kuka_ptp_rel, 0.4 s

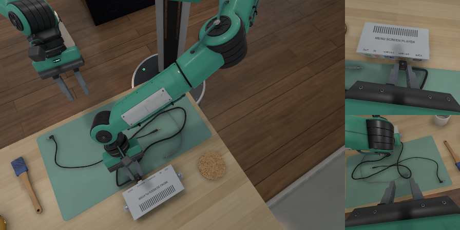R joints 91 65 -94 126 -112 57 -144, 559 -231 196, 50 31 -81, 52 -85 0, 36. L joints 87 -11 -119 50 -111 73 -77, 755 -51 37, 47 35 -81, 54 -84 -6, 19. Torso joints 677. Camera 808 50 706, -38 0 -93, -9 100 4

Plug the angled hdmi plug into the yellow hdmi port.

R: PTP_REL {A1 -0.02, A2 -0.12, A3 0.00, A4 -0.12, A5 0.02, A6 0.00, A7 -0.02}
L: PTP_REL {A1 -0.09, A2 0.14, A3 0.00, A4 -0.35, A5 0.02, A6 -0.22, A7 -0.39}
L: GRIP(0.0)
